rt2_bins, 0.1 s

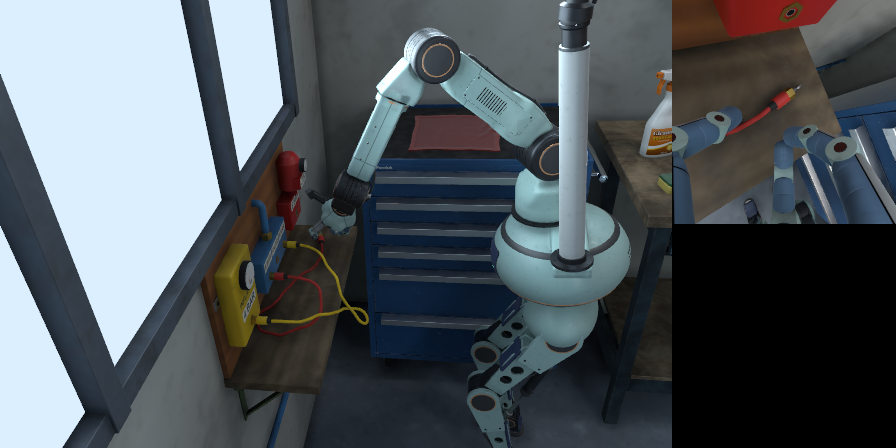R 509 72 901, 40 -48 -78, -69 -72 8, 28, tips 0 -50 146, 8 4 146, -7 4 147. Camera 75 1335 1753, 27 -80 -53, -96 -27 -7

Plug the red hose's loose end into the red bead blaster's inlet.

0 131 120 123 130 128 124 205 128 128 128 128 128 128 128 128 128
